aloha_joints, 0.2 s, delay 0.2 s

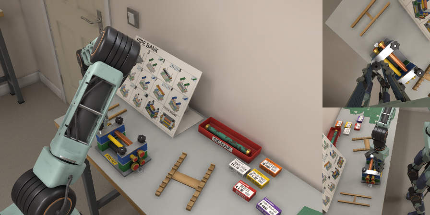R joints 2 43 54 104 -42 56 -163, 413 297 145, 0 0 -100, 80 -60 0, 29. Torso joints 425. Base. Camera -140 -493 974, 59 51 -63, 66 -75 0
[0.037, 0.745, 0.950, 1.819, -0.729, 0.975, -2.844, 0.21, 0.425, 0.000, 0.000, 0.000]

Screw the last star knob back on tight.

[0.037, 0.755, 0.948, 1.818, -0.731, 0.969, -2.852, 0.00, 0.425, 0.000, 0.000, 0.000]
